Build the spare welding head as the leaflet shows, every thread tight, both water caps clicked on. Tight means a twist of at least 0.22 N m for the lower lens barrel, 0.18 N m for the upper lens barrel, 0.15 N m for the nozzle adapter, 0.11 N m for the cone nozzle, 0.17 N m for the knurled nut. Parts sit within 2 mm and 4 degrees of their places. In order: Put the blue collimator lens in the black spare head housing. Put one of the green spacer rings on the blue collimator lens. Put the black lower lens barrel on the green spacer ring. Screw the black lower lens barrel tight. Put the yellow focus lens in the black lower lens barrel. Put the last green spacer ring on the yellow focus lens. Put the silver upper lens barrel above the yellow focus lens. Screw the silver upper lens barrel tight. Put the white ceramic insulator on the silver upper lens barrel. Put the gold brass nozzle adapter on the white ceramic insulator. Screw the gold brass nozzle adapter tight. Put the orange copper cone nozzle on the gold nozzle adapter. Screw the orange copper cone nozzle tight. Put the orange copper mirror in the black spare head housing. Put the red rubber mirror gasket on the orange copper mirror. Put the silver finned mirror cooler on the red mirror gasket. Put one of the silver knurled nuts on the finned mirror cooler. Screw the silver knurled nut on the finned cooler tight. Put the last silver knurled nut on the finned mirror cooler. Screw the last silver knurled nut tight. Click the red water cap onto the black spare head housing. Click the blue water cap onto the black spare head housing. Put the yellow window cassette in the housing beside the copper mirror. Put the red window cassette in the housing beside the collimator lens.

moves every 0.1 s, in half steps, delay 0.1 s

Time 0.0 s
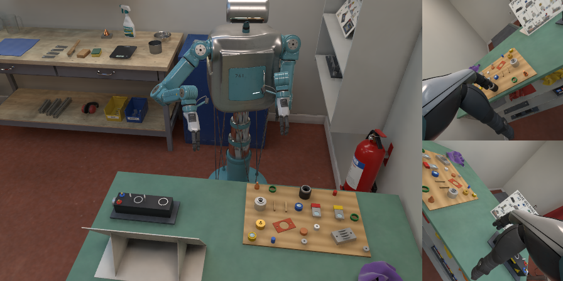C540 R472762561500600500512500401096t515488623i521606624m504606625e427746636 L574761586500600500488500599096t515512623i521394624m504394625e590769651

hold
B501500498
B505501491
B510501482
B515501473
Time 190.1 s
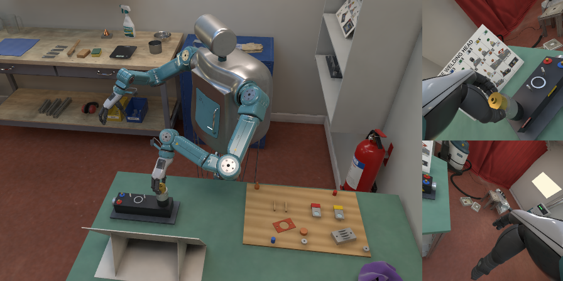C540 R368762608500600500417500444096t515488623i521606624m504606625e414747681 L435780506500600499531501595041t515481625i524426626m507425626e507746499

L498502499
hold
hold
Lt500499500i500502500m500502500
L502500501500504500500t500494500i500506500m500506500
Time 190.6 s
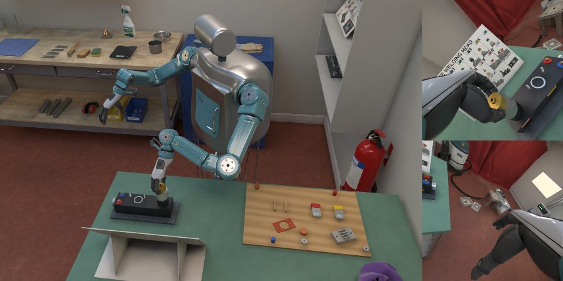C540 R368762608500600500417500444096t515488623i521606624m504606625e414747681 L435780506501600499531501595041t515481625i524426626m507425626e507746499

L502500501500512500500
L500500500500538500500t500494500i500506500m500506500e530484475
L500500500501566498500t500495499i499503499m500503499
L501500498503586500500t500487497i499506498m500507497
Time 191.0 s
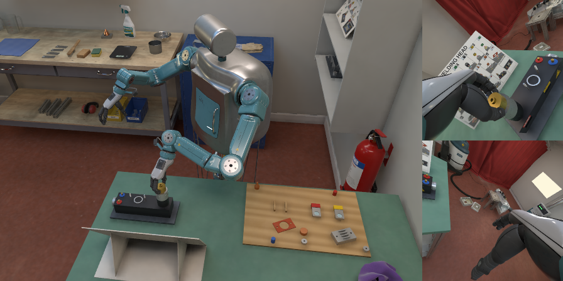C540 R368762608500600500417500444096t515488623i521606624m504606625e414747681 L435780506501600499549501587034t516478625i524430626m507429626e510745496

L500500500502594501500t501478494i498510497m499510496
L500500500502598501500t501476493i498511497m499511496
L500498500502600501500i498511497m499512496e553452465
L501498498502600501500i499512497m500512496
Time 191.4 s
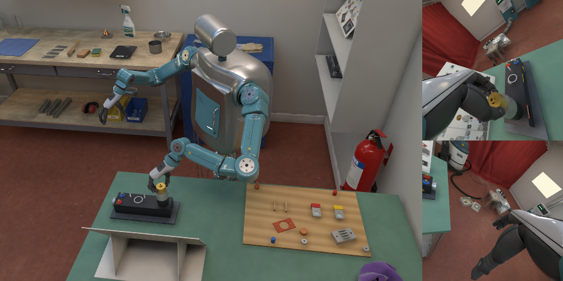C540 R368762608500600500417500444096t515488623i521606624m504606625e414747682 L435780507501600499593499536032t516477624i524431625m506429625e524738488

L500498497502598501500t500477493
L498498499503596500500
L498498499500592500500
L498498499500594500500
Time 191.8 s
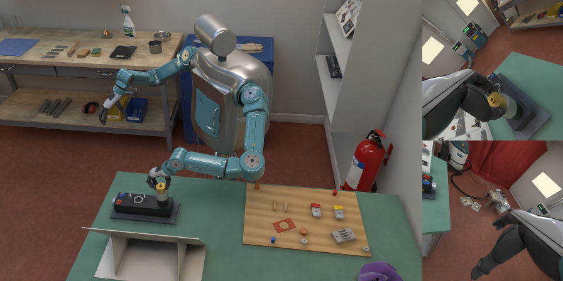C540 R368762608500600500417500444096t515488623i521606624m504606625e414747681 L435780506501600499594499466031t516477624i524431625m506429625e528730483

L498498499501596498500
L498498499503600500500
L497498500503600500500
L497498500500600500500e403484531
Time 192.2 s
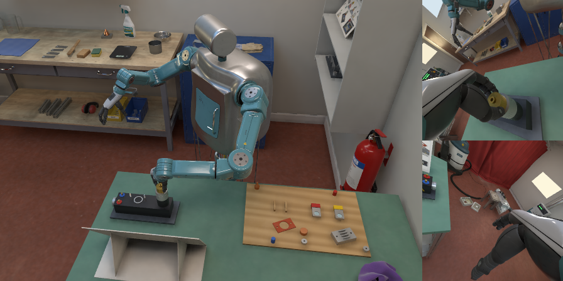C540 R368762608500600500417500444096t515488623i521606624m504606625e414747681 L436780506500600500549500413031t516476624i525431625m506429625e517730485

L497496500500600500500
L496496502498590499500e408472540
L496496502498576499500
L498496503498566499500
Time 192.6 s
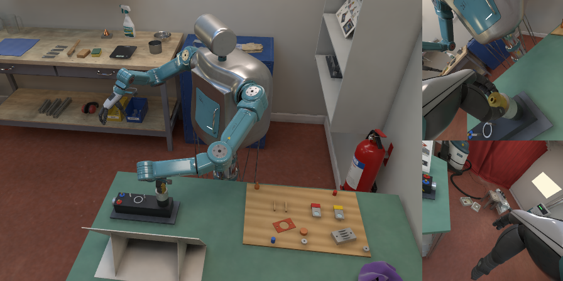C540 R368762608500600500417500444096t515488623i521606624m504606625e414746682 L435780506500600500484500401031t517477624i525431625m506429625e498726493

L498496503500558497500t498477493
L499496502500538497500
L499496502500516500500
Lt495477493
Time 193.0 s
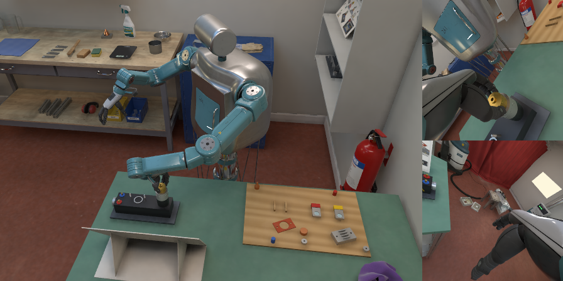C540 R368762608500600500417500444096t515488623i521606624m504606625e414746681 L435780506500600500452500412031t519477624i524431625m506430625e487723499

L499496502498502499500
hold
L499496502500504500500t494477493
L499496502500524500500
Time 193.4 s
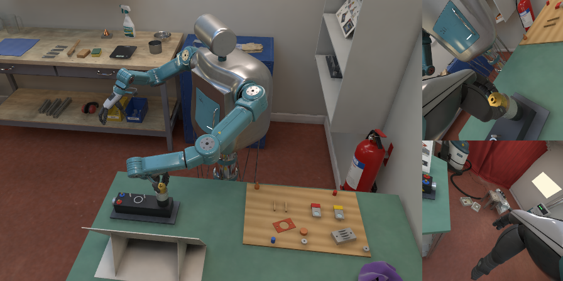C540 R368762608500600500417500444096t515488623i521606624m504606625e414746682 L435780506501600500452500412031t519477624i524431625m506430625e487723500

L499496502500548500500
L498496503500542500500
L498496503500520500500t493477493
hold
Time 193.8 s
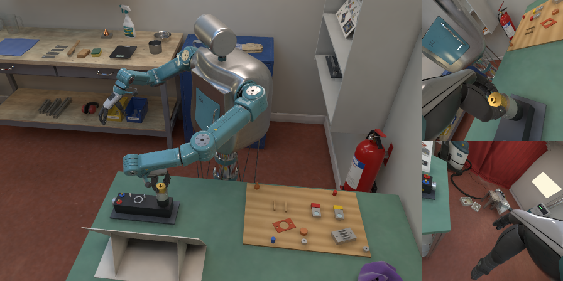C540 R368762608500600500417500444096t515488623i521606624m504606625e414746682 L435780506500600500433500426031t519476624i524431625m506430625e483722503

hold
L498496503500530500500
L498496503500554500500t492478493e472478523
L498496503500542500500
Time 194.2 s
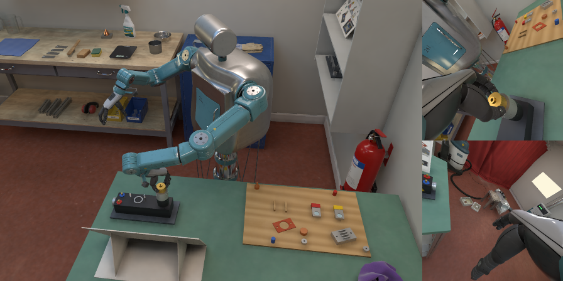C540 R368762608500600500417500444096t515488623i521606624m504606625e414746682 L436780506500600500423500436031t519476624i524431625m506431625e481722505

L495498504500518500500t489478493i498511497m501510497
L496498505
hold
hold
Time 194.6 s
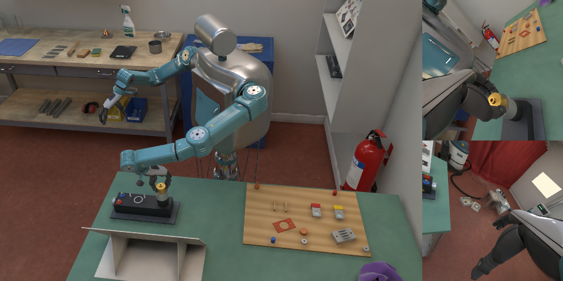C540 R368762608500600500417500444096t515488623i521606624m504606625e414746682 L436780506501600500416501445030t520476624i524432625m505430625e479719507

L496498505500526500500
L496498505500544500500
L496498505499536502500
L494498508
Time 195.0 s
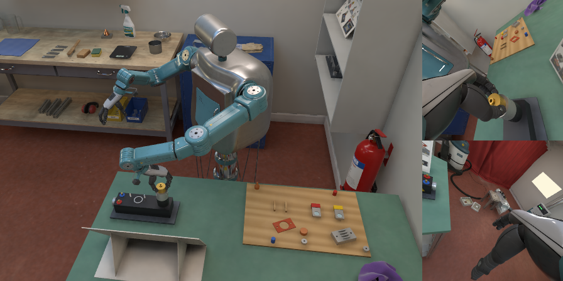C540 R368762608500600500417500444096t515488623i521606624m504606625e414746682 L436780505501600499408501461029t520475624i524433625m506429626e478719508

hold
hold
L499500502500500500500
hold
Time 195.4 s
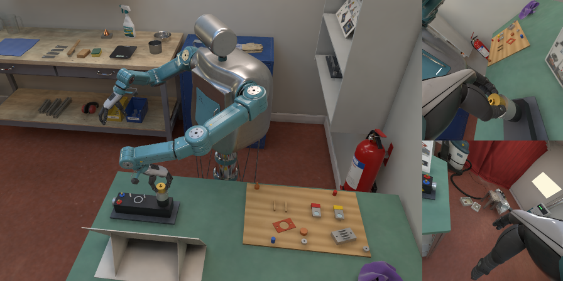C540 R368762608500600500417500444096t515488623i521606624m504606625e414746682 L436780505501600499407500463029t520475624i524433625m506429626e478719508

Lt488480493i500508498m500512495
hold
Lt492483495i500505499m500511496
L494498511502498501500t496493499i499501500m500505499
L493498515502494501500t500501500i499499500m500500501
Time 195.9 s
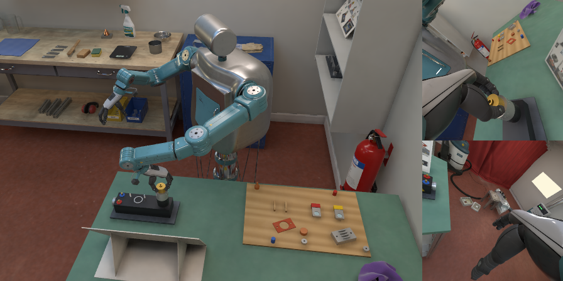C540 R368762608500600500417500444096t515488623i521606624m504606625e414746682 L436780504501600499407500462027t518474624i525435624m506428625e478719508

L493498515502488501500t500501500i499498500m500499500
L493498512502486501500t499502500i499498500m500499500e497492500
L495500509500490500500t498501500i499500500m500498500
Lt498503500i499498500m500496500
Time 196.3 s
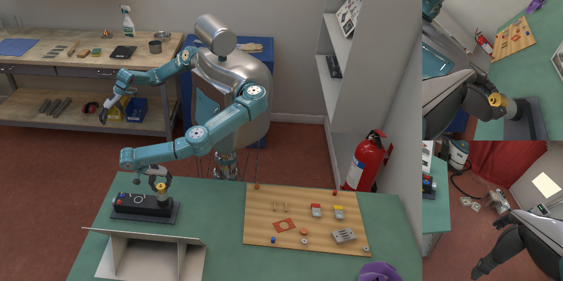C540 R368762608500600500417500444096t515488623i521606624m504606625e414746682 L435780506501600500411500455035t520478625i525430625m507426626e478718508

L499500502t497505499i499496499m500496499
Lt496505499i499495499m500499499
Lt497503500i499495500
Li500498501
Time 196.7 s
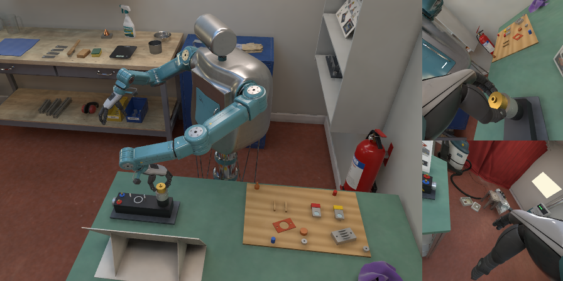C540 R368762608500600500417500444096t515488623i521606624m504606625e414746682 L435780506501600500411500454043t516482624i524426625m507423625e478718508

Lt500499501
L501500498t500499500
Li500501500
L501500498
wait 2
L500472500
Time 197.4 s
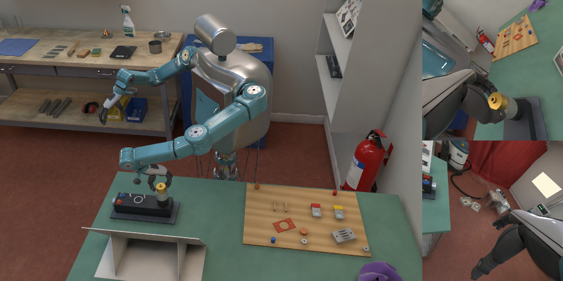C540 R368762608500600500417500444096t515488623i521606624m504606625e414746682 L435780506501600499411500454043t515482624i523424626m507424625e478718508

L504448501500496500500
L528450509500484500500e545472446
L556470519500472500500e573486425
L584496525500470500500e595504420
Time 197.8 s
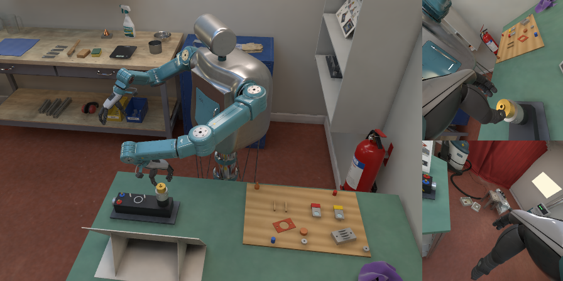C540 R368762608500600500417500444096t515488623i521606624m504606625e414746682 L439771507500600499415500447043t515482624i523424626m507424625e482714502

L599518529503474500500e605518430
L605530534503474500500e605524443
L604534533503472500500e604520454
L604536533501472498500
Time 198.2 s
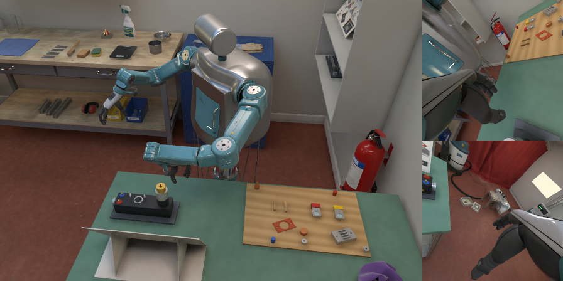C540 R368762608500600500417500444096t515488623i521606624m504606625e414746682 L459775514499600498427499431043t515482624i523424626m507424625e503716487

L604536533501472498500
L604536533503474500500
L604536533504474498500
L604536533501472498500
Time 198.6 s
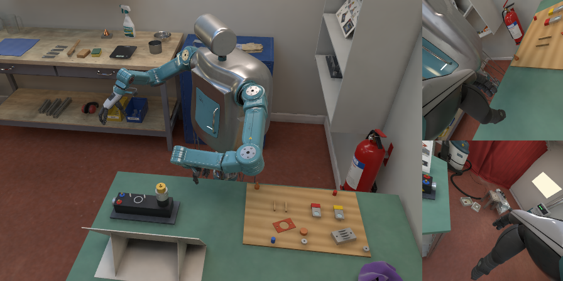C540 R368762608500600500417500444096t515488623i521606624m504606625e414746682 L481782520500600499442499419043t515482624i523424626m507424625e525719481

L603534534501472498500
L601534533503474500500
L602534531503474500500
L602534531500474500500
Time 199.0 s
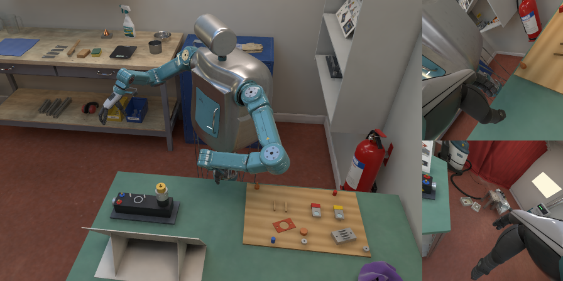C540 R368762608500600500417500444096t515488623i521606624m504606625e414746682 L503790527500600499460500409043t515482624i523424626m507424625e548719481

L602534531500472500500
L602532531500472500500
L602532531501474498500
L601532533501474498500
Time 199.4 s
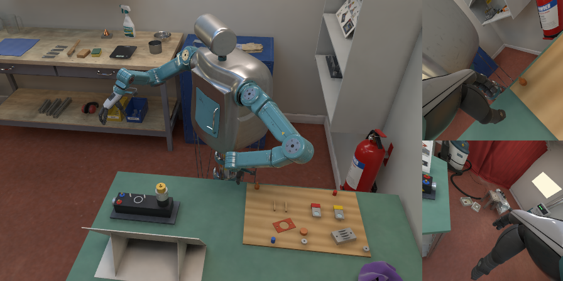C540 R368762608500600500417500444096t515488623i521606624m504606625e414746682 L525797534500600499479499402043t515482624i523424626m507424625e568712486

L595532531500476500500
L577526525500480500500
L556518516500486500500
L529508508
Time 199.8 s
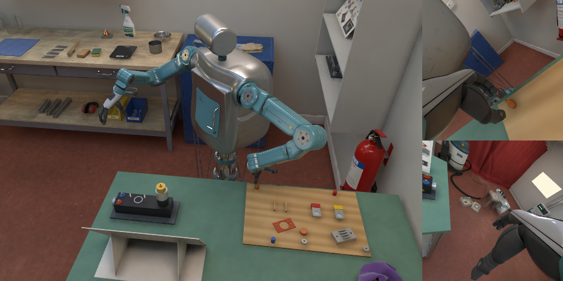C540 R368762608500600500417500444096t515488623i521606624m504606625e414746682 L543803540500600499495499400043t515482624i523424626m507424625e579704491

L509502502500498500500
hold
hold
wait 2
L499502502
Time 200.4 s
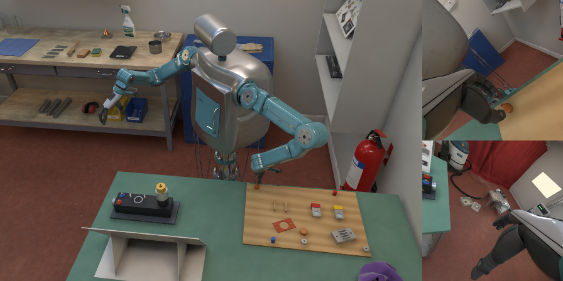C540 R368762608500600500417500444096t515488623i521606624m504606625e414746682 L546804540500600499497499400043t515482624i523424626m507424625e580702492

hold
L499500502
hold
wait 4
L498520499t500495500i500505500m500505500
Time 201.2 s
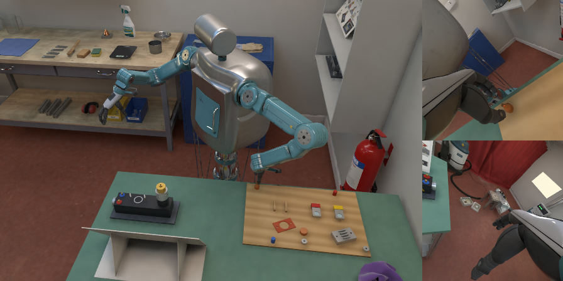C540 R368762608500600500417500444096t515488623i521606624m504606625e414746682 L545804541500600499497499400043t515482624i523424626m507424625e580702492

L497540498
L497552498502500501500i500505500m500505500
L500550497i500502500m500501500
L500540500t500492499i500505499m500504499
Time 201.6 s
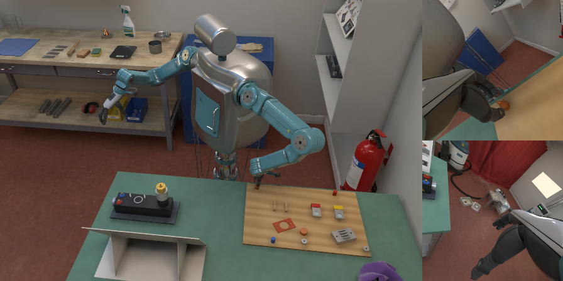C540 R368762608500600500417500444096t515488623i521606624m504606625e414746682 L545811540500600500497500400034t515478624i523429626m507429625e577708490

L500526500t500499500i500501500m500501500
L500512500t500493499i500504499m500504499
Lt500502500i500498500m500499500
hold
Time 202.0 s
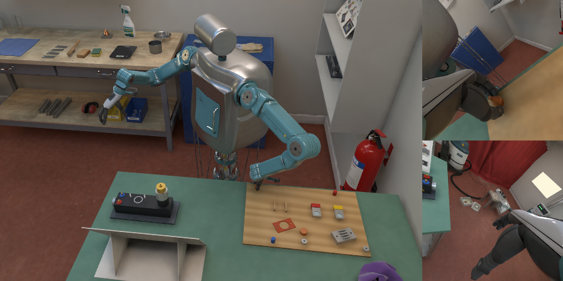C540 R368762608500600500417500444096t515488623i521606624m504606625e414746682 L545817540500600500497500400028t515474624i523432625m507431625e574713489

L500500500t500504501m500498501
Lt500499501i500502501m500502501
L500502500t500496500i500504500m500504500
Lt500494500m500505500
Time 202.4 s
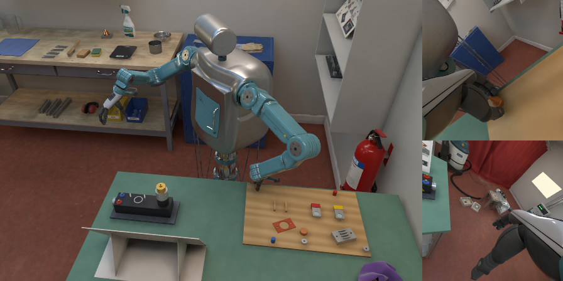C540 R368762608500600500417500444096t515488623i521606624m504606625e414746682 L545817540500600500497500400030t515476624i523430625m507430625e574713489

L500502500t500494500i500506500m500506500
L500504500m500505500
Lt500496500i500502500m500505500
L500504500t500497499m500502499
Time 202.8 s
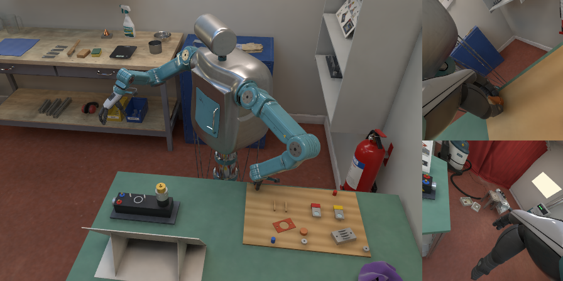C540 R368762608500600500417500444096t515488623i521606624m504606625e414746682 L545818540500600500497500400019t515470625i524436626m507436626e574713489

Lt501490497i499504498m500503498
L500500500t501485495i499507498m499506497
L500484500500494500500t501485495
L494464498500488500500t501485495i499508498m500507497
